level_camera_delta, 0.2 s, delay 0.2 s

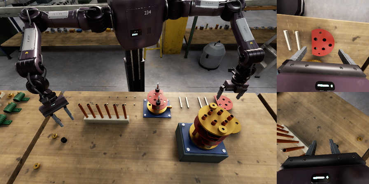R -380 571 331, 34 86 -37, -74 1 -68, 44. L 538 665 532, 0 100 -7, 100 0 -5, 110. Base. Camera 736, -3 75 67, 100 4 0

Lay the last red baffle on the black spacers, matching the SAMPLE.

R439573471500522501500 L500500500 B500500500
